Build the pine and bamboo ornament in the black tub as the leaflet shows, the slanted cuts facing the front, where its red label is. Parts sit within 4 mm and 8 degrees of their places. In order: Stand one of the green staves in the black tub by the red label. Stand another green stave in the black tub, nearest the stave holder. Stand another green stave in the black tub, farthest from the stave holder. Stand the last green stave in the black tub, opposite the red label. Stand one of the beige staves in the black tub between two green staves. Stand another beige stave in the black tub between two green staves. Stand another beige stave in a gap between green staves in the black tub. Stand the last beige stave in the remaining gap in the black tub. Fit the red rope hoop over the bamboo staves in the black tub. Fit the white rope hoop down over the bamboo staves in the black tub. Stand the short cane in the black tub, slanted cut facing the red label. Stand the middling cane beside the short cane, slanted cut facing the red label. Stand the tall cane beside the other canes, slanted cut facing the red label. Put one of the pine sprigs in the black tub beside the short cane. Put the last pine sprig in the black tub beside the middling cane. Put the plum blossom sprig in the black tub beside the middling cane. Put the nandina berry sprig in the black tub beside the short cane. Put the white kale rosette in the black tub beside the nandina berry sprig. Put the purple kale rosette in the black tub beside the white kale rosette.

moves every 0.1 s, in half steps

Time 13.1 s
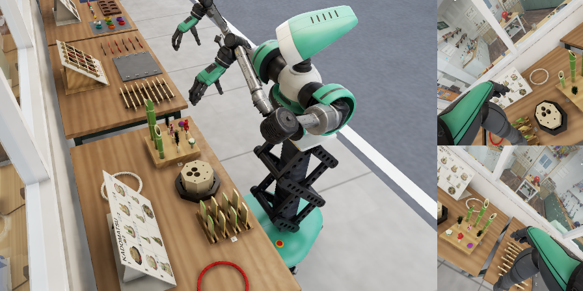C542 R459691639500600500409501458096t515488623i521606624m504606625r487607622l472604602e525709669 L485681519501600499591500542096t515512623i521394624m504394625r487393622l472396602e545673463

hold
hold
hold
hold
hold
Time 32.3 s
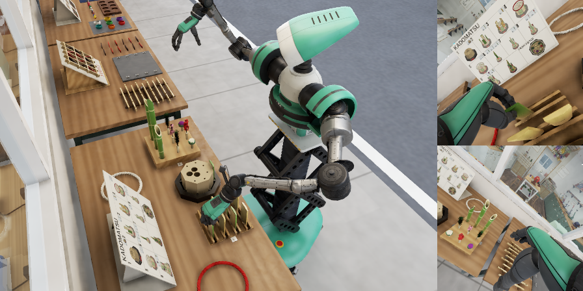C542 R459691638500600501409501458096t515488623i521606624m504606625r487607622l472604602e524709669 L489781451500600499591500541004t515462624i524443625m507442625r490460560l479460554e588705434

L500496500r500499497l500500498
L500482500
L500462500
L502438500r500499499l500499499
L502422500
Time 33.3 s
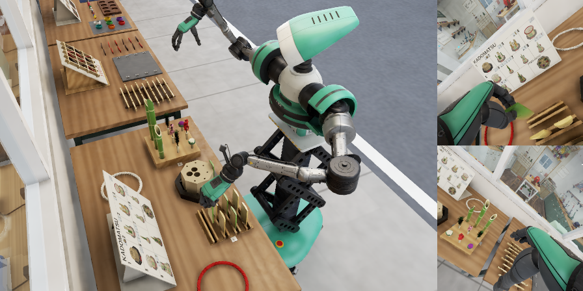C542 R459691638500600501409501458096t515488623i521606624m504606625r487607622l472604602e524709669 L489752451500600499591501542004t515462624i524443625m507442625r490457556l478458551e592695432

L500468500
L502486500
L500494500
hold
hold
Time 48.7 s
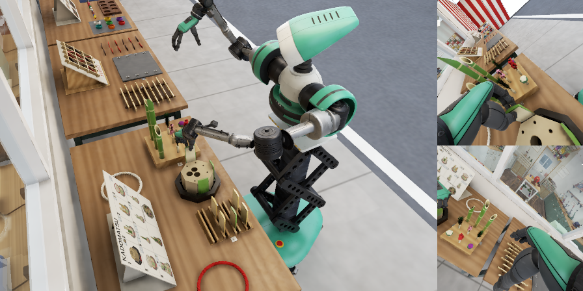C542 R459690637500600501409501458096t515488623i521606624m504606625r487607622l472604602e524709669 L464763537500600500540500408004t515464624i523445625m506445625r489458556l478458551e538694468

L502566496
L503548492
L503534492
L502528496
L502530498
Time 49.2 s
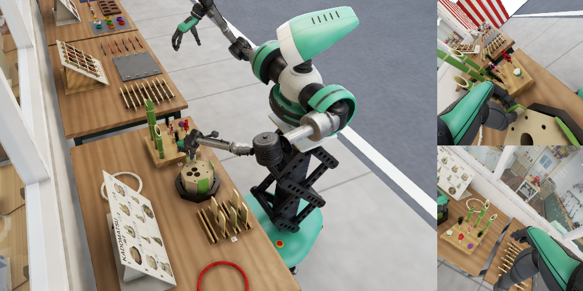C542 R459690637500600501409501458096t515488623i521606624m504606625r487607622l472604602e524709669 L465776536500600500540500408004t515464624i523445625m506445625r489458556l478458551e539702469

L500526502e495510509
L500522502
L500512500
hold
hold
Lt500492498i500504499m500504499
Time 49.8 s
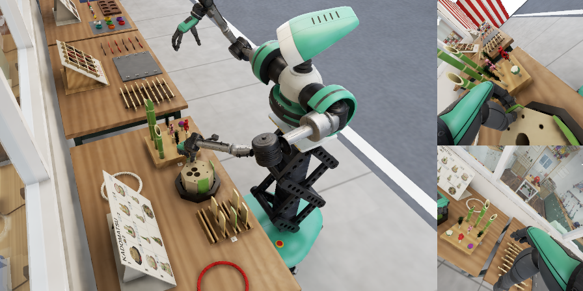C542 R459690638500600501409501458096t515488623i521606624m504606625r487607622l472604602e524709669 L464780536500600500540501408005t515464624i524445625m507445625r489458556l478458551e538704470

Lt501500500i500501500m500501500
Lt500501500i500499500m500499500
Lt500501500i499498500m500498500
Lt500501500i500497500m500497500
Lt500502500i500497500m500497500
Lt500503500i500496500m500496500r500500501
hold
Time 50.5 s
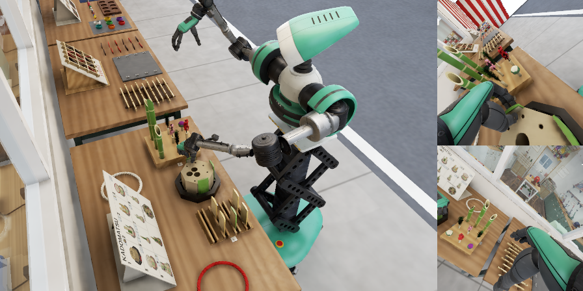C542 R459691638500600501409501458096t515488623i521606624m504606625r487607622l472604602e524709669 L465780536500600500540500408012t515468624i523441625m507441625r489458556l478458551e538704470

hold
hold
Li500499500m500499500r500500502l500501501
Lr500500504l501503503
Lm500499500r500501503l501502505
Li500499500m500499500r500500502
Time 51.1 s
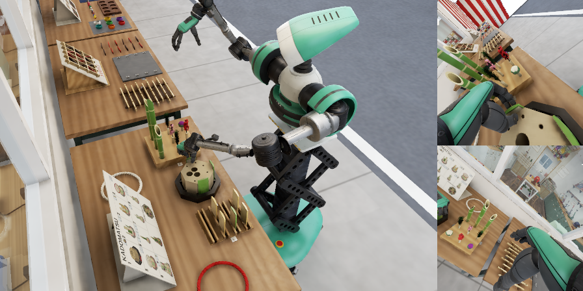C542 R459691638500600501409501458096t515488623i521606624m504606625r487607622l472604602e524709669 L465780536500600500540500408016t515469624i523438625m507438625r490458560l479461554e538704470

Lr500502504l500500502
L500490500t500505500i500495500m500495500l500500502
L500472500r500502503
L505452491500506500500r500500502l501500502
L517442476500514500500t500501500
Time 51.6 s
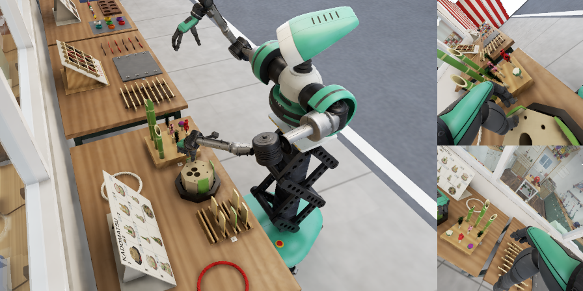C542 R459691638500600501409501458096t515488623i521606624m504606625r487607622l472604602e524709669 L465775535500600500539500408025t515474624i523433625m507433625r490460565l478461558e539701469

L530450451500528500500r500499501l500500502e520482462
L547474427498542500500l500500501e527496457
L554492412500552500500e533508455
L559500408500556498500
L559500408500556498500
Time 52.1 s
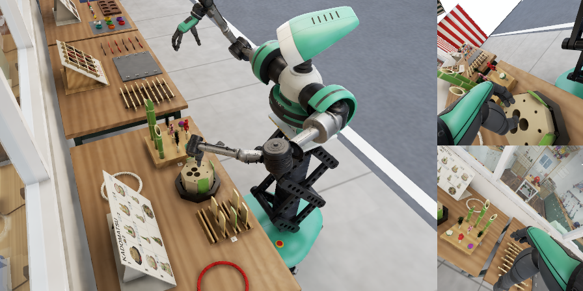C542 R459691637500600501409501458096t515488623i521606624m504606625r487607622l472604602e524709669 L476768517499600500503500400026t515474624i523433625m507433625r490460566l478461559e546700458

L559500408498556498500
L561498406498556500500e527496471
L561498406500556500500e523492474
L559500406500556498500e525492477
L559500406498556498500e520494480
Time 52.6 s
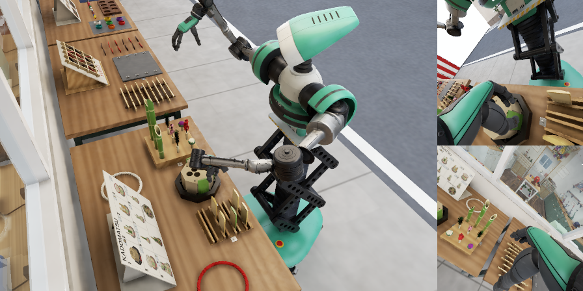C542 R459691638500600501409501458096t515488623i521606624m504606625r487607622l472604602e524709669 L491768494498600501456500410026t515474624i523433625m507433625r490460566l478461559e554700450

L559500408498556498500e525492479
L559500408498556498500e527490479
L559502408498556498500e529490479
L559498408498554500500e531488477
L552508417498548500500e526492481
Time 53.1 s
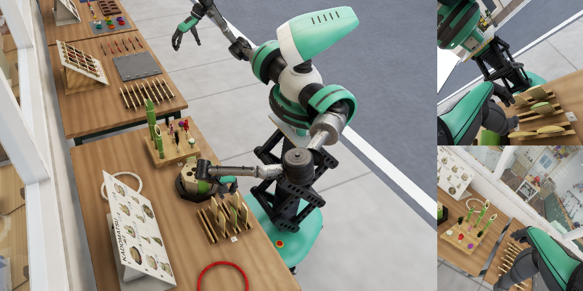C542 R459690638500600501409501458096t515488623i521606624m504606625r487607622l472604602e524709669 L506767470499600501419499442026t515474624i523433625m507433625r490460566l478461559e562698444

L541526436498538498500
L527536461498524498500
L512536483500512498500
L502526496
hold
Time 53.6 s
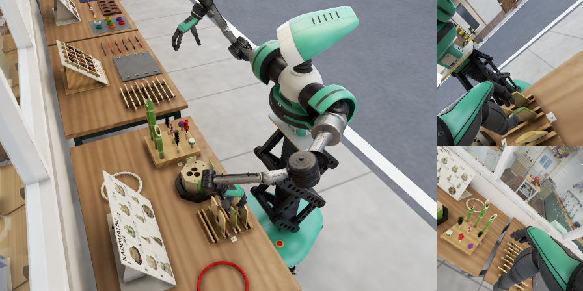C542 R459691637500600501409501458096t515488623i521606624m504606625r487607622l472604602e524709669 L512774461500600501409500458026t515474624i523433625m507433625r490460566l478461559e564700442

L500502500
hold
hold
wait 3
L500514500498500500500
L500526502496500500500
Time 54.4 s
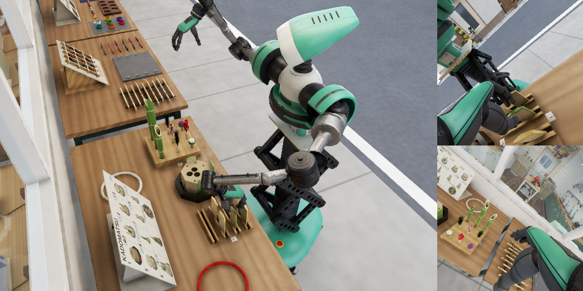C542 R459690638500600501409501458096t515488623i521606624m504606625r487607622l472604602e524709669 L512777461500600500409500458026t515474624i523433625m507433625r490460566l478461559e564700442

L500530502
L500524500
hold
L502504500
L500500500
hold
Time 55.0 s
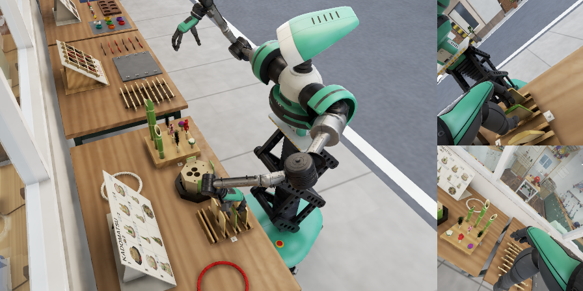C542 R459691638500600501409501458096t515488623i521606624m504606625r487607622l472604602e524709669 L512781461500600499409500458026t515474624i523433625m507433625r490460566l478461559e563703443

Lt500498500i500503500m500503500
Lt500495500i500505500m500505500
Li500505500m500505500
Lt500496500i500505500m500505500
Lt500496500i500505500m500505500
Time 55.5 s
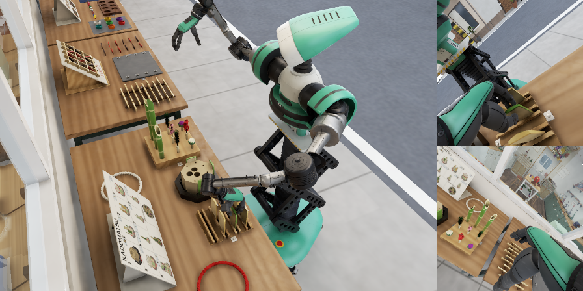C542 R459691638500600501409501458096t515488623i521606624m504606625r487607622l472604602e524709669 L512781461500600499409500458014t515468624i523439626m507439625r490460566l478461559e563703443

Lt500496500i500505500m500505500
Lt500496500i500506500m500505500
Lt500496500i500506500m500505500
Lt500501500i500506500m500506500
Lt500494498i500503498m499502498
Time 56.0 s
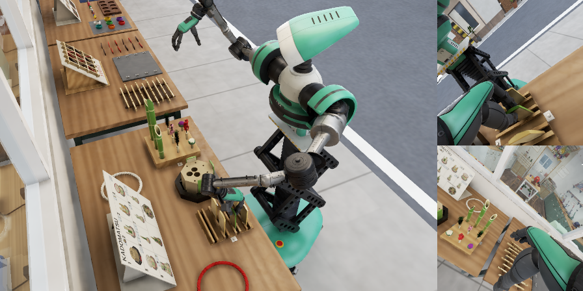C542 R459691638500600501409501458096t515488623i521606624m504606625r487607622l472604602e524709669 L512781461500600499409500458006t515467625i524447626m507446626r490460566l478461559e563703443

Lt501486495i499504497m499504497r500500497l501500498
Lt502479492i498505496m499505496
Lt502482494i498507497r500500497l501499497
Lt502484495i498509497m500508496r500500497
Ll501500498
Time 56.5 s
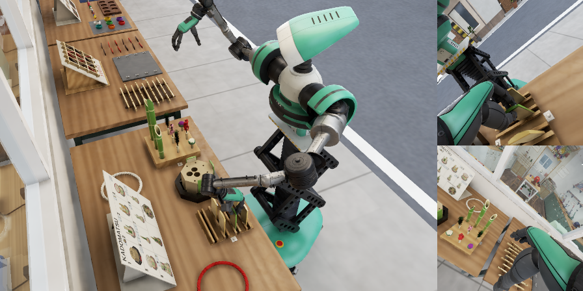C542 R459691638500600501409501458096t515488623i521606624m504606625r487607622l472604602e524709669 L512781461500600499409500458004t515464624i524445625m507445625r490460562l479460556e563703443

Lr500500497l500500498
hold
L500496500r500499497l500500498
L500480500
L500462500t502484494r500499498l500499498
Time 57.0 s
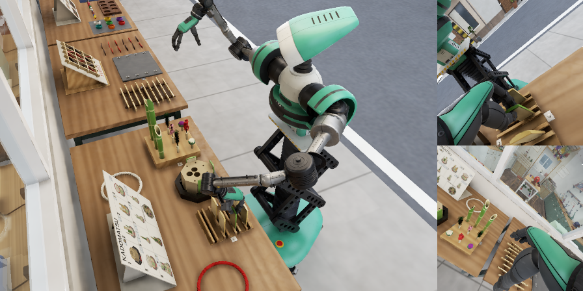C542 R459691637500600501409501458096t515488623i521606624m504606625r487607622l472604602e524709669 L512778461500600499409499458004t515464624i524445625m507445625r490459558l479460553e563702443

L502440500e507468491
L502424500
L500408500r500499499l500499499
L502404500
L500412500
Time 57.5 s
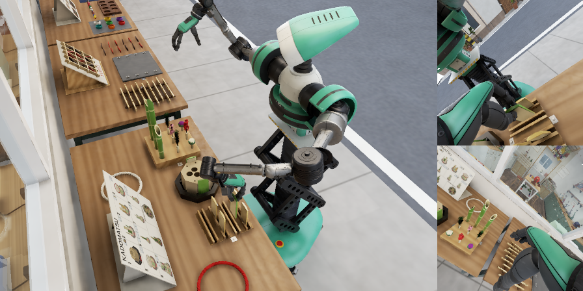C542 R459691638500600501409501458096t515488623i521606624m504606625r487607622l472604602e524709669 L512757461499600499409499458004t515464624i524445626m507445625r490458557l478458551e566694441

L500428500e502468498
L500450500
L500468498
L502486500
hold
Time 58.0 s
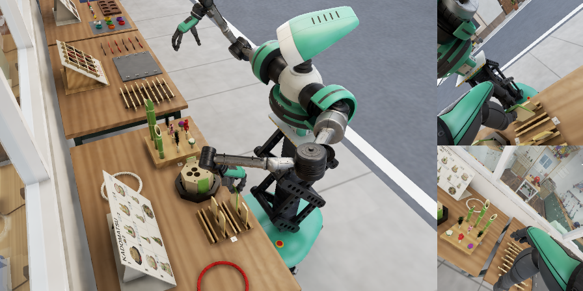C542 R459691638500600501409501458096t515488623i521606624m504606625r487607622l472604602e524709669 L512748461500600499409499458004t515463624i524445626m507445625r490458557l478458551e567689440

L500500500
hold
L498500502500498500500
L491500507500486500500
L482500514500472500500
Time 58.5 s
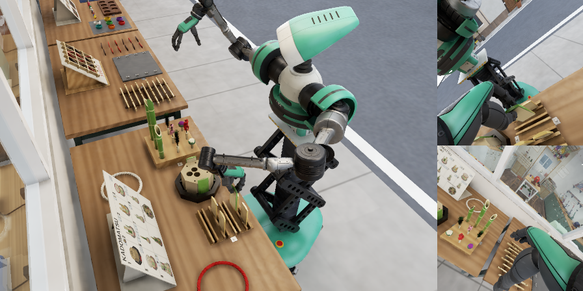C542 R459691638500600501409501458096t515488623i521606624m504606625r487607622l472604602e524709669 L511748462500600499412499453004t515463624i524445626m507445625r490458557l478458551e567689440

L471500527502452500500
L462500536502436500500
L455500539502428500500e496504502
L451498541500424500500e500498500
L449498542500422500500e508498497
